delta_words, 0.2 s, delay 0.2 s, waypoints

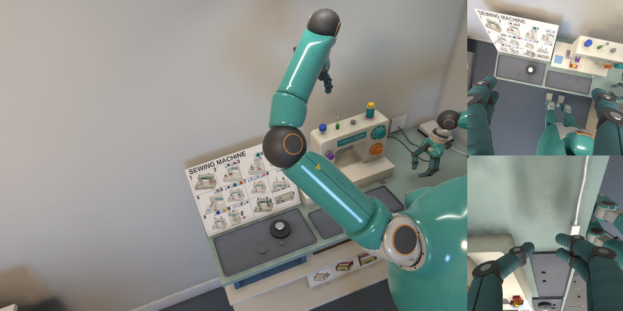R 580 1041 959, -28 96 -9, 31 1 -95, 29, tips 0 -24 146, 12 22 147, -12 22 147. L 122 537 822, -14 96 24, 90 2 44, 126, tips 0 75 145, 12 -74 147, -12 -74 147. Base. Camera 1136, -11 65 75, 99 17 0

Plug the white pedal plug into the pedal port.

R left 4 down 18 near 48 tipaway 1 ccw 1 tipright 2 open 1t500500500i500500500m500500500 L near 1 B501500500
